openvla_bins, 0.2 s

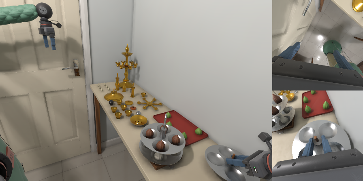R 381 274 579, -41 30 86, 88 -14 46, 26. L -565 -288 963, -7 91 40, 73 32 -60, 110. Base. Camera 521, 6 -91 -40

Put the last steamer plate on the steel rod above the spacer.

129 109 119 128 128 128 0 128 128 128 128 128 128 255 128 128 128
